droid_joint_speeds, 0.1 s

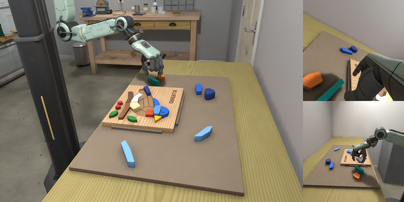R joints 27 -12 115 -8 -66 14, 458 -203 92, 4 -1 -100, 76 -65 4, 33, tips 20 20 149, 19 92 150, 8 52 90, -13 49 80. Torso joints 823. Base. Camera 390 -1269 509, 5 88 -47, 100 -7 -4

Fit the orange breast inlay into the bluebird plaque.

[0.06, 0.01, -0.01, 0.54, 0.03, -0.87, 0.71, 0.000, 0.000, 0.000, 0.000, 0.000, 0.000, 0.000, 0.000, 0.000, 0.000, 0.000, 0.000, 0.000, 0.000, 0.000, 0.00]
